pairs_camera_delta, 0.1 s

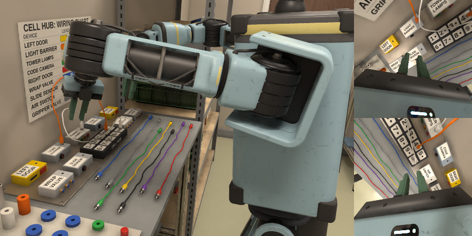R -190 -91 1209, -23 94 27, -84 -33 43, 20. L -311 -7 968, -33 85 40, 84 7 54, 20. Base. Camera 546, 6 -93 -36

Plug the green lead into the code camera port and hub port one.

R: position x=+21 y=+5 z=+5 rotation rx=+10.1 ry=+0.1 rz=-5.5 | L: position x=+23 y=+16 z=-21 rotation rx=-11.5 ry=+5.9 rz=-1.9 | base forward=+0 left=+0 turn_left=+0.0
